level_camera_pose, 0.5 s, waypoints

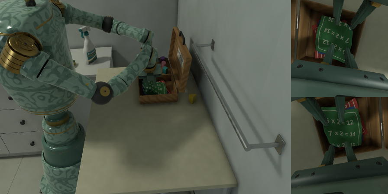R 1 706 1049, 3 95 30, 100 -5 7, 30. L -4 706 1124, 6 95 -29, -100 5 -6, 30. Base. Camera 805, -2 60 80, 100 4 0
R500677512503595530600495507030 L499676531506595471400505494030 B500500500

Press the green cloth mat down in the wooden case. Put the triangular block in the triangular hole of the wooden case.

R501683513503595530600495507030 L500683530507595471400505494030
